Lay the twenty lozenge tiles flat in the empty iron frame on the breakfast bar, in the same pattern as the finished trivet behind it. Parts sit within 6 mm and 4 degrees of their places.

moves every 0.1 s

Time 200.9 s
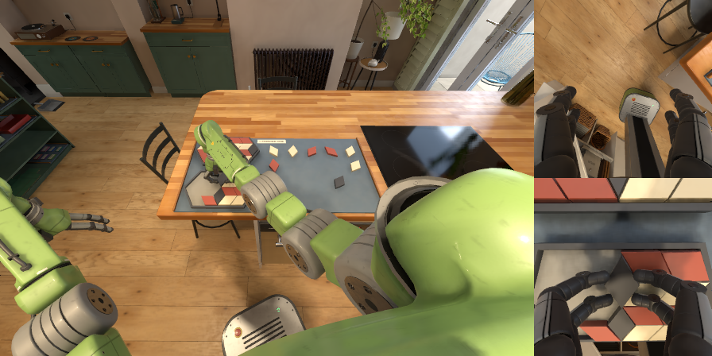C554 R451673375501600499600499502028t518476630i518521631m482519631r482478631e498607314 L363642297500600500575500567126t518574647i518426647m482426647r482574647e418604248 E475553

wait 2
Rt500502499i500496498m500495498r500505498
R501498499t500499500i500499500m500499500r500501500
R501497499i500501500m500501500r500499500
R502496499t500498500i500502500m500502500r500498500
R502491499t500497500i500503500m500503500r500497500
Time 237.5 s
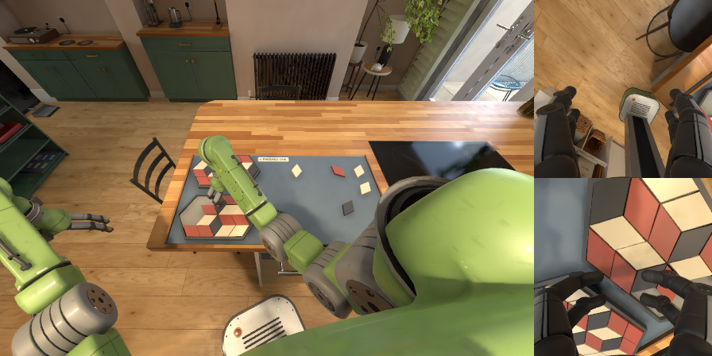C554 R463665351499600500428500431046t518469631i518531631m482531631r482469631e509628295 L363642297500600500575500567126t518574647i518426647m482426647r482574647e417604248 E475553

R548498525500517500500
R548499525500516499500
R548500526500516499500
R548500525500517499500
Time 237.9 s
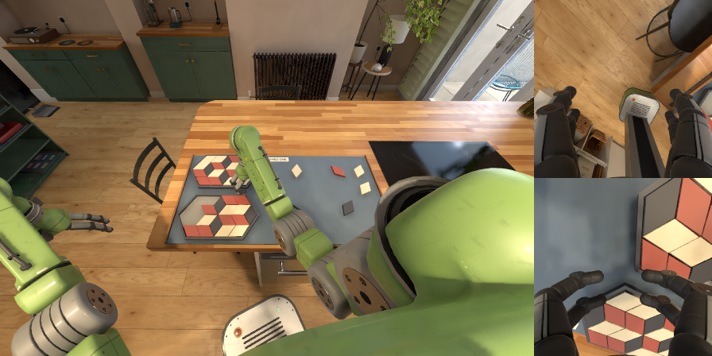C554 R484665363499600500413499451046t518469631i518531631m482531631r482468631e518629298 L363642297500600500575500567126t518574647i518426647m482426647r482574647e417604248 E475553

R548499525500517499500
R548499525500517500500
R548499526501517500500
R547500526501517499500
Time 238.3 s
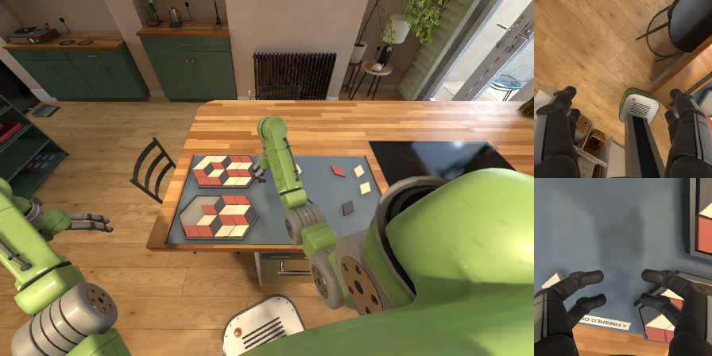C554 R505665374499600500403499476046t518469631i518531631m482531631r482468631e525628304 L363642297500600500575500567126t518574647i518426647m482426647r482574647e417604248 E475553

R547501525500516499500
R547503525500516500500
R548507525501517499500
R546511524501516499500
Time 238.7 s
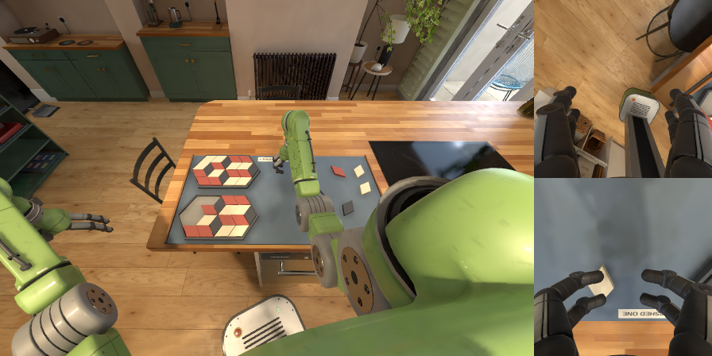C554 R525668386500600499400500500046t518469631i518531631m482531631r482468631e532627311 L363642297500600500575500567126t518574647i518426647m482426647r482574647e417604248 E475553

R535512518501513500500
R523511511501510500500
R511507505501506499500
R503502501
